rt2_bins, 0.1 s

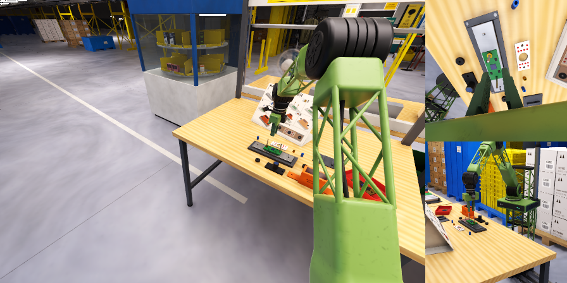R 919 204 122, 0 0 -100, 95 -30 0, 24. Base. Camera 22 226 666, 76 29 -58, 35 -93 0

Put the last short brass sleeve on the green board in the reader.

0 133 114 119 128 128 128 196 128 128 128
